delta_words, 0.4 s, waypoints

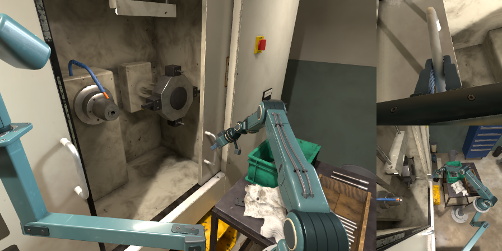R 140 584 982, -49 74 47, -69 1 -73, 16. Camera 1418, 0 42 91, 100 0 0

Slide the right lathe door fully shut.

R left 109 down 1 near 122 tipnear 1 ccw 4 close 4
